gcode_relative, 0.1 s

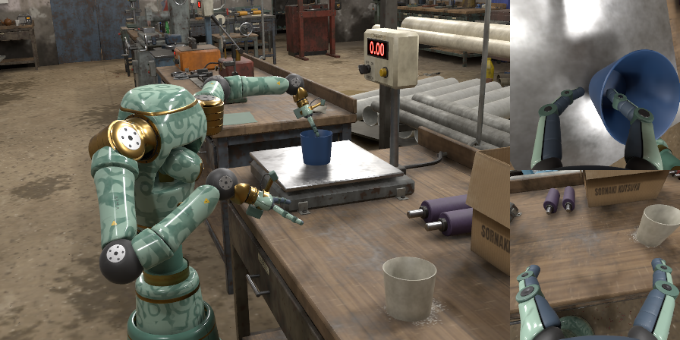R 407 -37 152, 69 56 -46, 63 -78 0, 83, tips 0 -61 89, 0 61 90. L 170 590 154, 47 -4 -88, 39 -89 24, 22, tips 0 17 97, 0 -16 97. Camera 966 -1126 632, -49 82 -30, 86 50 -5

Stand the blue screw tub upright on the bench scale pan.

T2 G91 G1 X-4.9 Y0.9 Z12.5 A0.0 B0.0 C0.0 S22.7
